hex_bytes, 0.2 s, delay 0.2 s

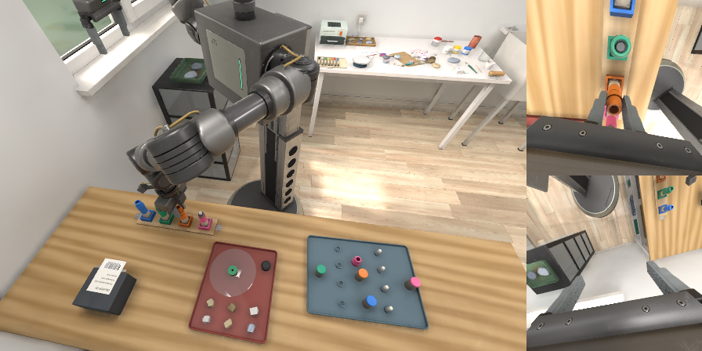R -467 294 784, -6 100 7, -23 5 -97, 110. L -318 744 443, 0 100 0, 29 0 96, 27. Base. Camera 1646, -1 78 63, 100 2 0

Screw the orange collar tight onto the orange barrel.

8008008008008008000008077F980080480AD24FF3800800800
